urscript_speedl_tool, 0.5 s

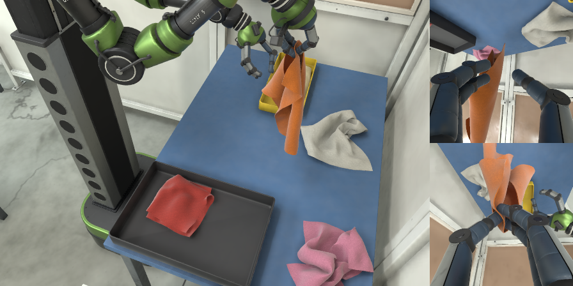R 186 449 676, 27 92 29, -86 9 50, 0, tips 0 -6 145, 12 2 147, -12 4 148. L 150 652 862, 34 64 -69, 89 2 45, 30, tips 0 24 145, 12 -23 146, -12 -23 147. Base. Camera 892, 0 75 66, 100 0 0

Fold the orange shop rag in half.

speedl(in_tool([0.000, 0.000, 0.000, 0.00, 0.00, 0.00]), a=5) # right
rq_move(255) # right
set_thumb([0.000, 0.000, 0.000]) # right
set_index([0.000, 0.000, 0.000]) # right
set_middle([0.000, 0.000, 0.000]) # right
speedl(in_tool([-0.019, -0.040, 0.088, -0.24, -0.04, -0.16]), a=5) # left
rq_move(193) # left
set_thumb([0.000, 0.000, 0.000]) # left
set_index([0.000, 0.000, 0.000]) # left
set_middle([0.000, 0.000, 0.000]) # left
set_base([0.000, 0.000, 0.000])
